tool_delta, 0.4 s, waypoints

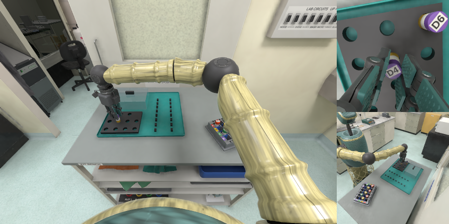R -291 481 523, 0 100 0, 42 0 91, 19. Head 11 42. Camera 554, 0 66 75, 100 0 0

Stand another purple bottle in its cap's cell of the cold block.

R498500482500500500497 E500500
